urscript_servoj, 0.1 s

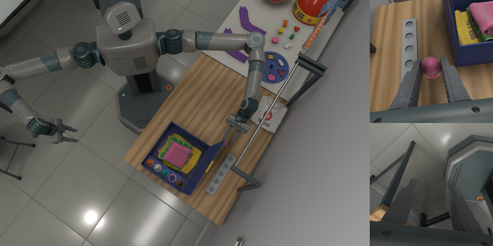R joints 90 87 -93 123 -75 76 -56, 419 -407 114, 0 34 -94, -100 1 0, 51. L joints 112 80 -120 103 115 -40 -34, 627 436 159, 52 -49 -70, -69 -72 -1, 33. Torso joints 636. Base. Camera 907 132 1586, -29 7 -95, 18 98 1
servoj([1.5785, 1.5211, -1.6204, 2.1435, -1.3041, 1.3314, -0.9796]) # right
rq_move(154) # right
servoj([1.9484, 1.3975, -2.0884, 1.8032, 2.0079, -0.6996, -0.5929]) # left
rq_move(189) # left
set_torso([0.636])
set_base([0.000, 0.000, 0.0000])

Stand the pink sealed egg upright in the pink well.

servoj([1.9884, 1.4337, -2.0827, 1.9949, 1.8252, -0.6942, -0.3459]) # left
rq_move(194) # left
set_base([0.000, 0.000, 0.0001])
